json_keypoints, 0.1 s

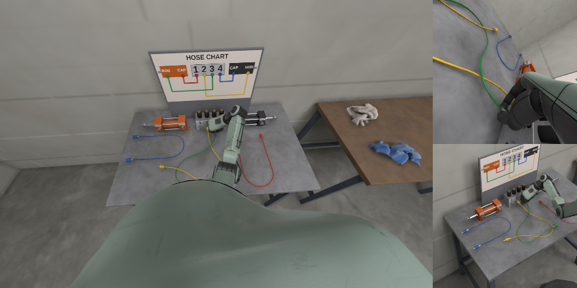R 661 -226 51, 33 -9 -94, 27 96 0, 0, tips 20 44 148, 22 68 150, 8 53 86, -13 48 77. Base. Head -20 57. Camera 95 -24 831, 51 -19 -84, -35 -94 0
{"arm": {"points": [621.6, -214.3, 163.6, 658.6, -235.3, 51.0, 664.0, -216.0, 51.0], "thumb": [20.4, 44.1, 148.0], "index": [22.0, 68.3, 149.6], "middle": [7.7, 52.6, 86.4], "ring": [-13.3, 48.4, 76.5]}, "base": [0.0, 0.0, 0.000], "head": [-0.354, 1.002]}

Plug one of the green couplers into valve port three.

{"arm": {"points": [623.5, -215.2, 164.5, 660.5, -236.1, 51.8, 666.0, -216.8, 51.8], "thumb": [22.4, 68.1, 138.0], "index": [26.0, 45.3, 139.6], "middle": [7.7, 52.6, 82.4], "ring": [-13.3, 48.4, 74.4]}}
